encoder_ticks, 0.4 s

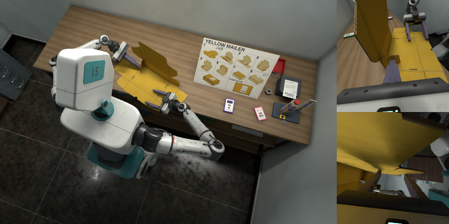R joints 39 68 -72 122 -53 28 -78, 340 -56 818, 10 91 -39, -99 10 -1, 84. L joints 64 49 -71 84 -54 64 -74, 502 109 850, -3 -82 -57, -100 3 0, 0. Torso joints 284. Base. Camera -85 -419 2035, 29 17 -94, 41 -91 -4
2493,2818,1227,3440,1440,2363,1156,84,2777,2610,1239,3006,1430,2772,1209,0,284,0,0,2048

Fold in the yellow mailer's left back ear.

2504,2815,1209,3433,1412,2364,1181,84,2765,2569,1218,3026,1380,2674,1282,0,283,0,0,2048
